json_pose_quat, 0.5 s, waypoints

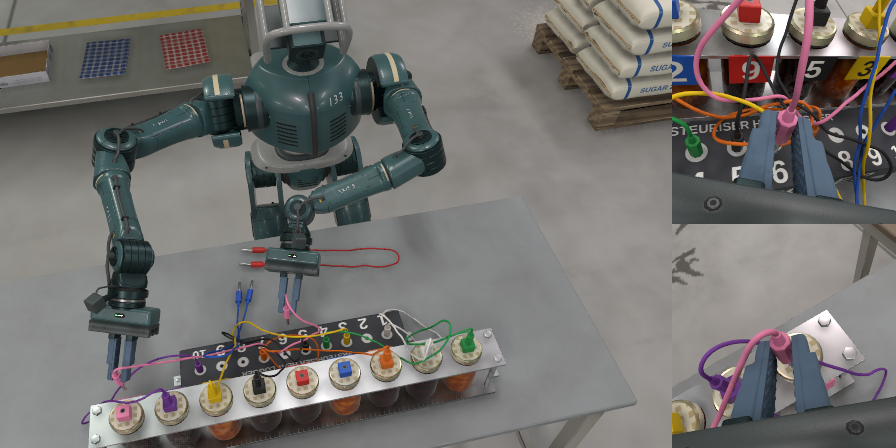R 704 -457 1063, 73 -26 -63, -34 -94 0, 14. L 577 -140 978, 82 -29 -50, -33 -94 0, 14. Base. Camera 1271 -176 2050, -64 13 -76, 21 98 -1
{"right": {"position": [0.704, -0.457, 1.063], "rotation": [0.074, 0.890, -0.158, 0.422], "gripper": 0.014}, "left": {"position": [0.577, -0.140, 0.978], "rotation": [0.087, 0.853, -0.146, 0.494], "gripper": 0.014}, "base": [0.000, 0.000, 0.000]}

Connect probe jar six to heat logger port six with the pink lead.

{"right": {"position": [0.728, -0.471, 1.060], "rotation": [0.074, 0.889, -0.159, 0.422], "gripper": 0.000}, "left": {"position": [0.611, -0.155, 0.972], "rotation": [0.088, 0.852, -0.146, 0.495], "gripper": 0.000}}
